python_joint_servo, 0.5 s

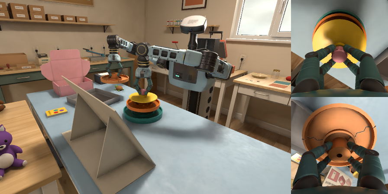R joints 130 64 -112 96 -68 92 68, 482 -309 170, 11 15 -98, -81 59 0, 31, tips 19 -23 130, 19 25 131, -19 23 131, -19 -25 131. L joints 109 9 -92 69 -73 97 13, 506 4 140, 0 0 -100, 68 -74 0, 17, tips 19 16 131, 19 -17 132, -19 -14 132, -19 16 131. Torso joints 540. Base. Camera 1081 627 438, -64 -67 -37, -73 68 2
right.servo_j([2.266, 1.114, -1.950, 1.678, -1.179, 1.610, 1.185])
right.gripper.move(0.031)
right.move_thumb(0.019, -0.023, 0.130)
right.move_index(0.019, 0.025, 0.131)
right.move_middle(-0.019, 0.023, 0.131)
right.move_ring(-0.019, -0.025, 0.131)
left.servo_j([1.895, 0.161, -1.608, 1.199, -1.276, 1.701, 0.223])
left.gripper.move(0.017)
left.move_thumb(0.019, 0.016, 0.131)
left.move_index(0.019, -0.017, 0.132)
left.move_middle(-0.019, -0.014, 0.132)
left.move_ring(-0.019, 0.016, 0.131)
torso.move(0.540)
base.move(0.000, 0.000, 0.000)

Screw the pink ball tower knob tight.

right.servo_j([2.267, 1.114, -1.949, 1.677, -1.178, 1.611, 1.184])
right.gripper.move(0.016)
right.move_thumb(0.018, -0.009, 0.126)
right.move_index(0.020, 0.001, 0.122)
right.move_middle(-0.018, 0.001, 0.123)
right.move_ring(-0.018, 0.001, 0.121)
left.servo_j([1.839, 0.160, -1.527, 1.197, -1.350, 1.748, -0.982])
left.gripper.move(0.000)
left.move_thumb(0.019, 0.004, 0.126)
left.move_index(0.019, 0.004, 0.123)
left.move_middle(-0.019, 0.005, 0.123)
left.move_ring(-0.019, -0.004, 0.123)
